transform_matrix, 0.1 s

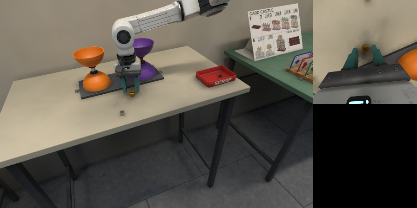R 678 211 36, 0 0 -100, 35 94 0, 42. Base. Camera 20 346 461, 74 -27 -61, -38 -93 -5
matrix: -0.936 0.353 -0.002 0.678 0.353 0.936 0.002 0.211 0.003 0.001 -1.000 0.036; gripper: 0.042
base: 0.000 0.000 0.000

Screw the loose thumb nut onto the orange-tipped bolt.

matrix: -0.936 0.353 -0.001 0.678 0.353 0.936 0.002 0.211 0.002 0.002 -1.000 0.020
